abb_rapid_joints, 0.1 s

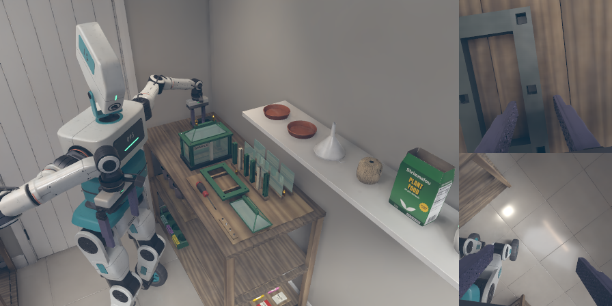R joints 159 73 -130 119 -62 105 -137, 320 -349 342, 0 0 -100, 0 -100 0, 128. L joints 93 109 -117 49 -74 72 -105, 80 802 57, 1 -1 -100, -67 -74 0, 56. Torso joints 394. Base. Camera 888 -999 1159, -26 79 -56, 95 32 0
T_ROB_R: MoveAbsJ [159.2,73.0,-130.1,119.3,-61.5,105.2,-136.6], vmax, fine, tool0;
T_ROB_R: g_MoveTo 128.0;
T_ROB_L: MoveAbsJ [93.2,109.4,-116.8,48.9,-74.1,71.7,-105.0], vmax, fine, tool0;
T_ROB_L: g_MoveTo 55.7;
Set_torso [394.3];
Set_base [0.0,0.0,0.0];

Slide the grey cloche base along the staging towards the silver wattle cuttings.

T_ROB_L: MoveAbsJ [92.6,109.6,-116.1,50.4,-74.6,71.4,-103.6], vmax, fine, tool0;
Set_base [-0.1,0.1,0.0];
